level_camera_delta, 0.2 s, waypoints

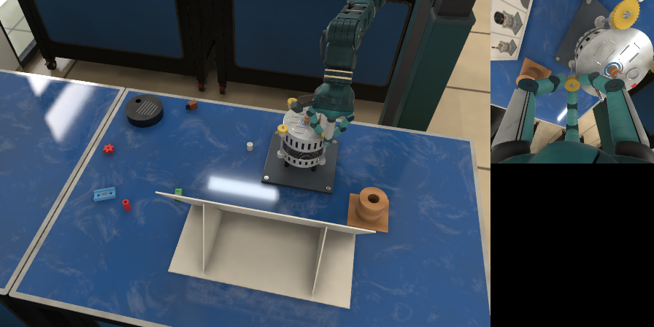R 189 806 739, 0 100 0, 18 0 98, 24, tips 0 -20 152, 18 10 152, -17 10 152. Base. Camera 981, -1 78 63, 100 1 0

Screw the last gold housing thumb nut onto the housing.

R499501500500448500504t500498500i500500500m498501500 B499500500
